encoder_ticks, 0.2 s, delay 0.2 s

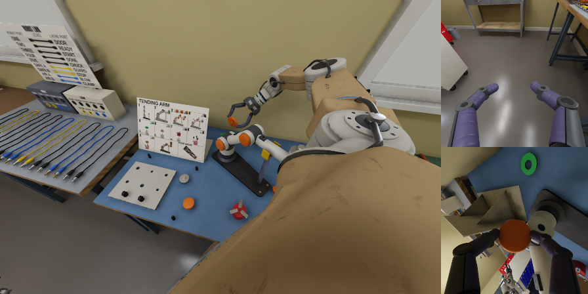R joints 90 76 -116 53 -37 54 -103, 422 -573 199, 49 51 -71, -81 -3 -58, 50, tips 0 -33 146, 0 34 146. L joints 67 33 -101 83 -60 -76 -95, 520 398 114, 65 56 -52, 64 -77 -2, 56, tips 0 36 146, 0 -36 146. Torso joints 545. Base. Head -49 47. Camera 71 -62 662, 45 -51 -73, -75 -66 0
3067,2909,727,2649,1623,2664,878,50,0,-33,146,0,34,146,2812,2425,894,2996,1369,1188,964,56,0,36,146,0,-36,146,545,0,0,2048,1491,2582

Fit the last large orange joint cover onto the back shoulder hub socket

2717,2825,884,2420,1828,2857,1028,36,0,-8,138,0,-2,134,2812,2425,894,2996,1370,1187,965,56,0,36,146,0,-37,147,545,0,0,2048,1492,2582
